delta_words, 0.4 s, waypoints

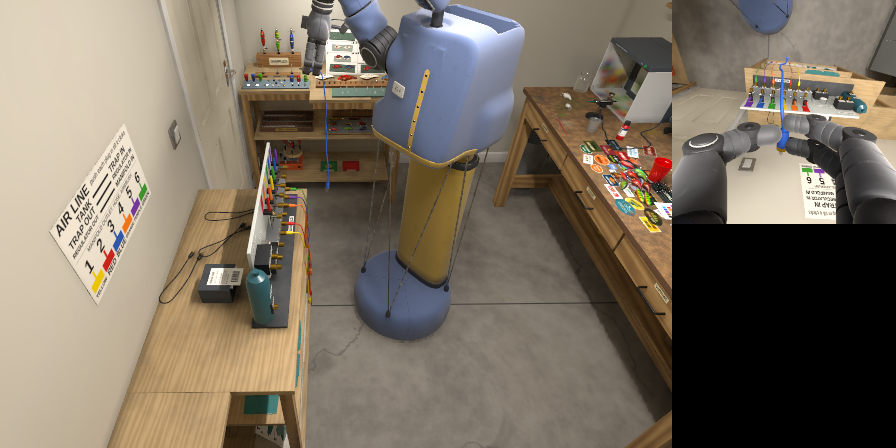R -79 556 1274, -22 98 -1, 5 0 -100, 2, tips 0 -14 159, 15 7 161, -15 12 161. Base. Camera 2076, 0 69 73, 100 0 0

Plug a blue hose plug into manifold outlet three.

R right 39 down 163 away 9 tipaway 1 tipright 7 close 2t500519487i500484489m500484490 B500500500
